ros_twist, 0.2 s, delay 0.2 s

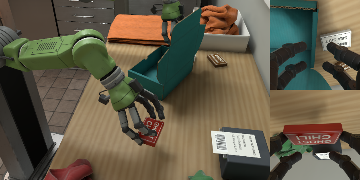R 612 -252 107, 64 -7 -76, 11 99 0, 81, tips 19 -51 146, 18 46 147, -18 31 146, -18 -31 146. L 599 219 114, 25 -10 -96, 31 95 -2, 31, tips 18 26 146, 18 -21 146, -18 -22 145, -18 21 146. Base. Camera 709 -727 613, -22 75 -63, 96 28 0

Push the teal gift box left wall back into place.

right_twist: {linear: {x: -0.155, y: -0.008, z: 0.055}, angular: {x: 0.00, y: -0.01, z: -0.48}}
right_gripper: {position: 0.065}
right_thumb: {thumb_x: 0.000, thumb_y: 0.000, thumb_z: 0.000}
right_index: {index_x: 0.000, index_y: 0.000, index_z: 0.000}
right_middle: {middle_x: 0.000, middle_y: 0.000, middle_z: 0.000}
right_ring: {ring_x: 0.000, ring_y: -0.007, ring_z: 0.000}
left_twist: {linear: {x: -0.003, y: -0.001, z: -0.071}, angular: {x: 0.00, y: 0.00, z: 0.00}}
left_gripper: {position: 0.036}
left_thumb: {thumb_x: 0.000, thumb_y: 0.005, thumb_z: 0.001}
left_index: {index_x: 0.000, index_y: -0.008, index_z: 0.003}
left_middle: {middle_x: 0.000, middle_y: -0.006, middle_z: 0.003}
left_ring: {ring_x: 0.000, ring_y: 0.009, ring_z: 0.004}
cmd_vel: {linear: {x: 0.000, y: 0.000}, angular: {z: 0.00}}
